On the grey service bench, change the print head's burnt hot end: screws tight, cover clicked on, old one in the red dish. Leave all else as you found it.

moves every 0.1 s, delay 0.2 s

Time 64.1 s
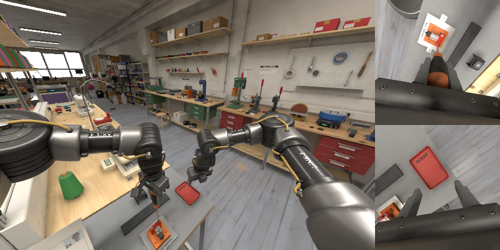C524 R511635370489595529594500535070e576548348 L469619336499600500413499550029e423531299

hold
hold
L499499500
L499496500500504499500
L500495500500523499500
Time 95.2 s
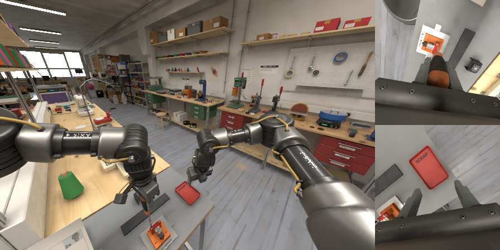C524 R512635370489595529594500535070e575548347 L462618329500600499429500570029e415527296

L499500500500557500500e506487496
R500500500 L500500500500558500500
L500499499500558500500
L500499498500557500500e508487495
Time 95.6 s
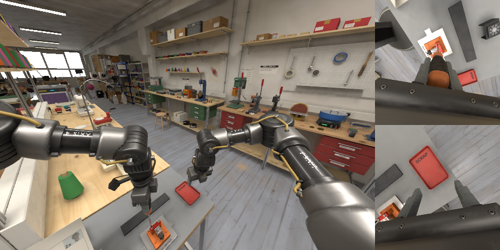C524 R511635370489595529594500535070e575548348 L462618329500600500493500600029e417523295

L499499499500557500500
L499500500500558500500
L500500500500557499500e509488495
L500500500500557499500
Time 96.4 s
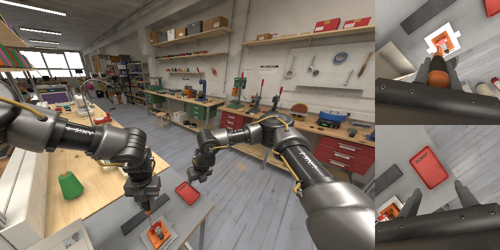C524 R512635370489595529594500535070e575548348 L462618329500600500600500499029e424513291

L499500500500557500500e500501501
L500500500500557500500
L500500500500558500500e499501501
L500500500500558500500
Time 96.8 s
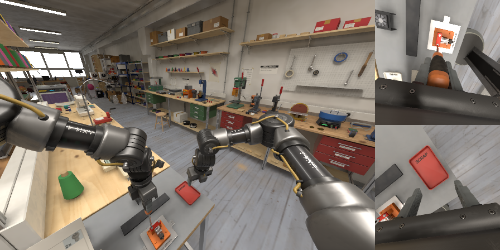C524 R512635370489595529594500535070e576548347 L462618329499600500558500419029e424513291

L500500500499558500500e497503501
L500500500499558500500
L500500500500554500500e498503501
L500502501500534500500
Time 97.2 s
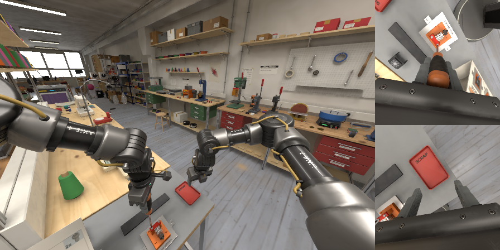C524 R512635370489595529594500535070e575548348 L462618329500600500479500402029e424513291

L500505500500509500500
L500504500500479500500
L499502499500456500500
L499502499500445500500
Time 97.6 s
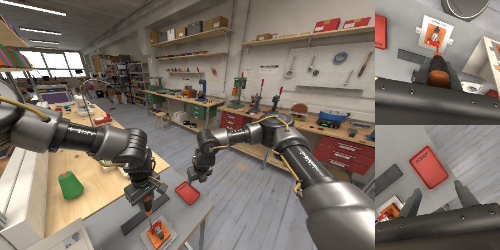C524 R512635370489595529594500535070e575548348 L462619329500600500435500424029e424514291

L499502499500442500500
L499502499500441500500
L499502499500441500500
L499502499500441500500
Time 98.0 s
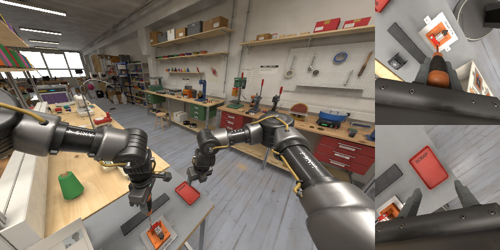C524 R512635370489595529594500535070e575548348 L462619329499600500499500400029e420518293

L500502499500441500500
L500502499500442500500e494511504
L500502500500442500500
L500502500500442500500e496507502
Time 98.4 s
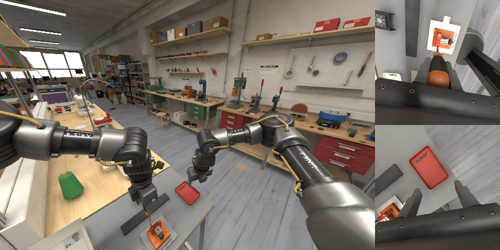C524 R512635370489595529594500535070e575548348 L462619329500600500574500432029e416524295

L500502500500441500500
L500502500500441500500
L500502500500442500500
L499502500500441500500e498504501
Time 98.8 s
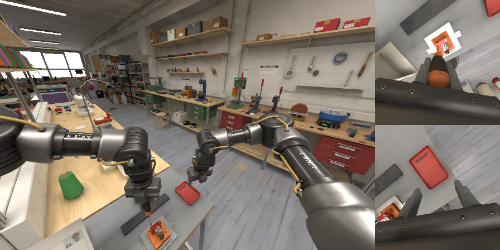C524 R512635370489595529594500535070e575548348 L462620329500600500600500508029e414527296

L499502500500441500500e500500500
L500502500500441500500e501497499
L500502500500441500500
L500502500500442500500e500503501
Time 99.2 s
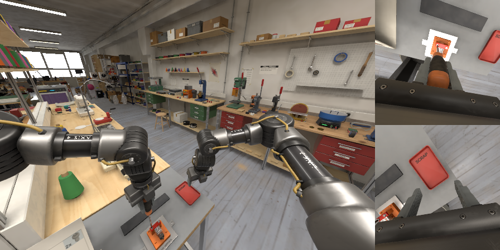C524 R512635370489595529594500535070e575548348 L462620329500600500562500579029e413530297

L500502500499442500500e502499500
L500502500499442500500
L500502500500441500500e501500500
L499502500500441500500
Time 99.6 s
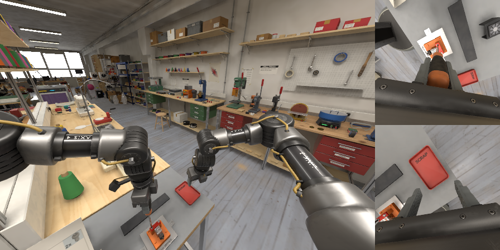C524 R512635370489595529594500535070e575548348 L462619329500600500493500600029e413529297

L499502500500445500500e500502501
L499502500500464500500
hold
hold
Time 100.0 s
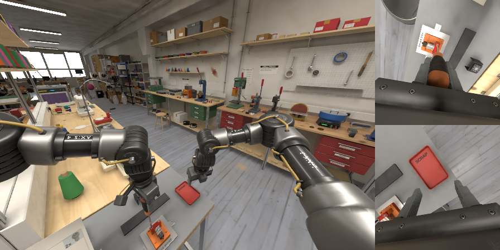C524 R512635370489595529594500535070e575548348 L462619329500600500417500556029e413530297

hold
L500498500
L500494500499503500500
L500494500499522500500e504489497
L500497499500544500500e506486496
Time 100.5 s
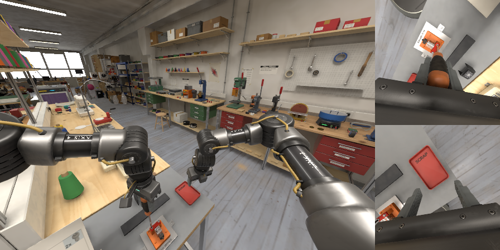C524 R512635370489595529594500535070e575548348 L462619329500600500411500545029e413530297

L501499499501555500500
L501499499500557500500
L500500499500557500500e506487496
L499500500500557500500
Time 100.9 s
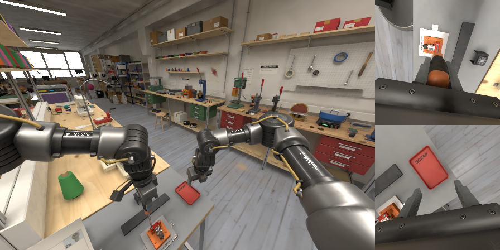C524 R512635370489595529594500535070e575548348 L462618329500600500445500584029e415525296

L500500499500557500500
L500499499500557500500e507487495
L500499499500558499500
L500499499500558500500
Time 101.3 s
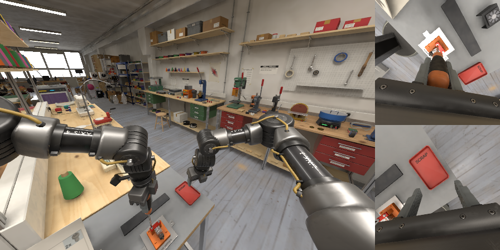C524 R512635370489595529594500535070e575548348 L462618329499600500523500597029e418521294

L499500499500558500500e510488495
L499500500500558500500
L500500500500557500500
L500499500500558500500
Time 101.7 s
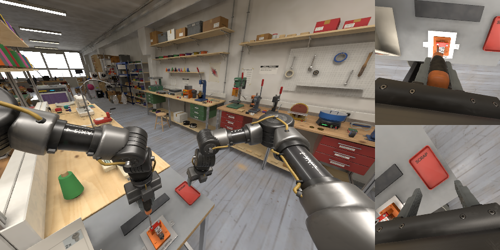C524 R512635370489595529594500535070e575548348 L462618329500600500588500548029e421516292

L499499500500558500500e503495498
L499500500500558500500e499500500
L500500500499558499500
L500500500499557499500e498502501
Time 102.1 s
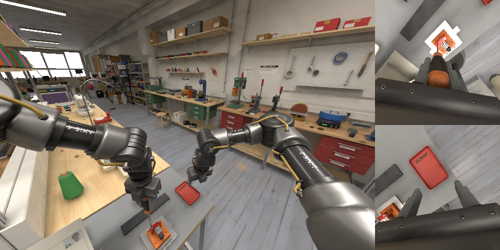C524 R511635370489595529594500535070e575548348 L462618329499600500595501468029e424512290

L500500500500557500500
L499500500500557500500e498502501
L500499500500557500500e499501500
L500500500500558500500e498502501
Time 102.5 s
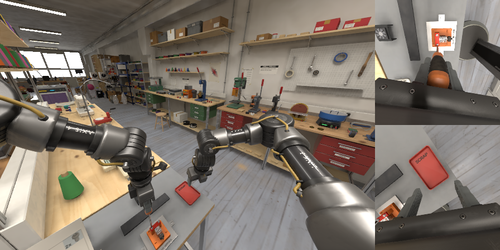C524 R512635370489595529594500535070e576548348 L462618329500600500540500408029e424513291

L500500500500558500500
L500500500500554500500e499501501
L500503500500535500500
L500506500500509500500
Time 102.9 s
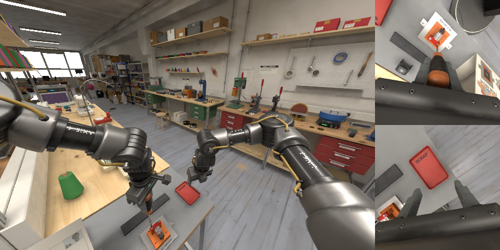C524 R512635370489595529594500535070e576548348 L462618329500600500460500408029e424513291

L500504500500479500500
L500502499500456500500
L499502499500445500500
L499502500500442499500
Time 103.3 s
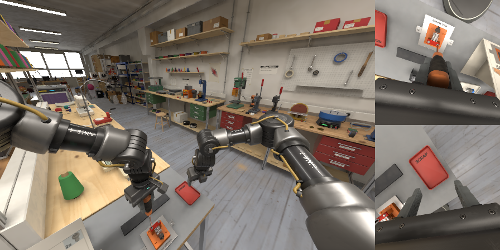C524 R512635370489595529594500535070e575548348 L462620329499600500444500417029e423515292

L499502500500441499500
L500501499500441500500
L500502499500442500500e492511503
L500502499500442500500
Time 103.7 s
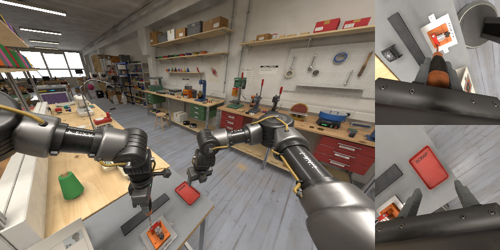C524 R511635370489595529594500535070e575548348 L461619329499600500510500400029e419520294

L500502499500441500500
L500501499500442500500
L500501500500442499500e495507502
L500502500500441500500
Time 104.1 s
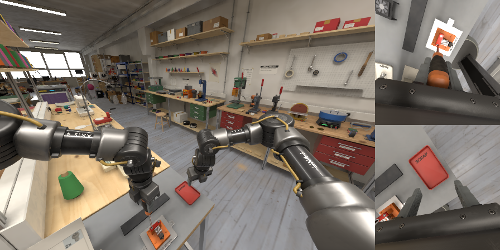C524 R512635370489595529594500535070e575548348 L462619329499600500586501449029e416524295

L500502500500441500500
L500501500500441500500
L500502500500442500500e498506502
L500502500500443500500e501500500
